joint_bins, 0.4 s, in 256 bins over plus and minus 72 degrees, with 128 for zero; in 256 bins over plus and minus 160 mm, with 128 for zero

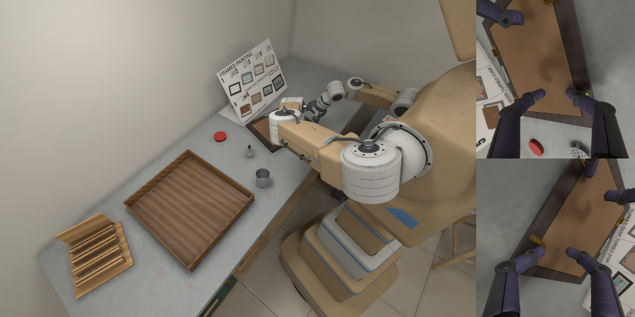R joints 32 2 -22 65 -39 -59 27, 523 -101 44, 39 26 -88, 73 49 47, 33, tips 0 -25 146, 0 24 147. L joints 68 -2 -99 52 -43 -29 118, 526 33 45, 46 -13 -88, -84 25 -48, 32, tips 0 24 146, 0 -24 146. Torso joints 555. Base. Camera -63 590 872, 55 -29 -78, -54 -84 -7

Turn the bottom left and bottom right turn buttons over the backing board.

129 127 127 126 129 128 128 67 128 128 128 128 128 128 128 128 128 128 128 128 128 66 128 128 128 128 128 128 128 128 128 128
